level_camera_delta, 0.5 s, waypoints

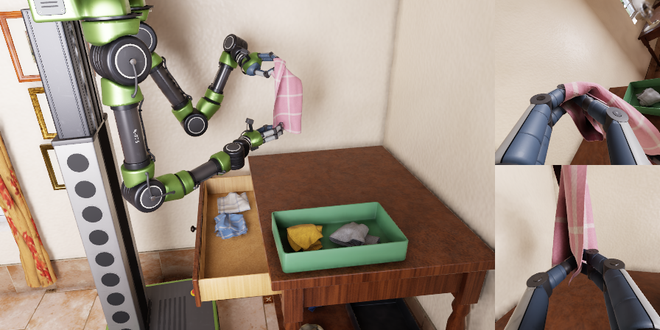R 93 491 1332, 89 -18 42, 42 0 -91, 0, tips 0 -5 146, 12 4 147, -12 3 147. L 98 266 1353, 82 0 -57, -37 77 -53, 0, tips 0 1 142, 12 -2 146, -12 -5 149. Base. Camera 1542, -2 43 90, 100 5 0

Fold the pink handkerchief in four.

R503498498499500500500t500532478i500472483m500474484 L501502502t500475483i500524485m500530482 B500500500
